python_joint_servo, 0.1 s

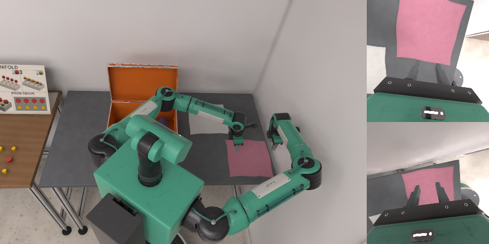R joints 103 31 -121 70 -79 70 -90, 747 -292 156, 9 -11 -99, -82 -58 -1, 41. L joints 87 2 -96 73 86 -72 17, 634 -133 135, 10 -17 -98, -82 -57 1, 42. Torso joints 710. Base. Camera -278 -287 1329, 56 31 -77, 56 -83 8
right.servo_j([1.795, 0.542, -2.120, 1.220, -1.378, 1.228, -1.566])
right.gripper.move(0.041)
left.servo_j([1.515, 0.035, -1.675, 1.273, 1.500, -1.260, 0.290])
left.gripper.move(0.042)
torso.move(0.710)
base.move(0.000, 0.000, 0.000)

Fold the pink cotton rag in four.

right.servo_j([1.791, 0.542, -2.121, 1.219, -1.380, 1.225, -1.566])
left.servo_j([1.512, 0.035, -1.676, 1.271, 1.497, -1.258, 0.289])
base.move(0.000, 0.000, -0.001)
